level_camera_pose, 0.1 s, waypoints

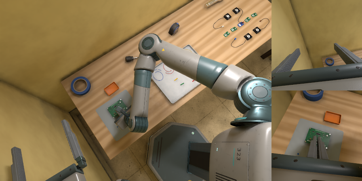R -69 947 168, -39 84 37, 70 1 72, 4. L -240 488 9, -49 32 81, 86 1 52, 128. Camera 997, 3 96 29, 100 -3 0
R483737292461584537570501572004 L440622252451532581586501552128

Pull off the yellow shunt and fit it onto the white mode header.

R482738294468584544581500559000
